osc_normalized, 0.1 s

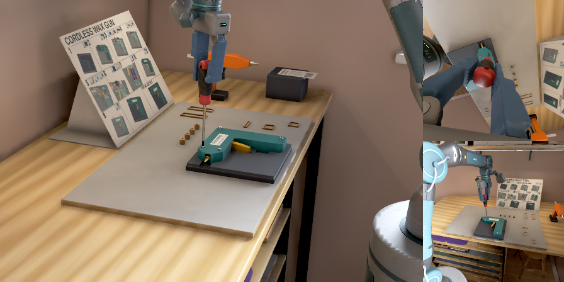R 582 -134 220, 3 3 -100, 80 -60 1, 31. Base. Camera 201 1349 628, 22 -91 -35, -97 -25 5

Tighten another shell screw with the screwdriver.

[0.003, -0.002, -0.001, -0.004, 0.000, -0.011, 1.00, 0.000, 0.000, 0.000]
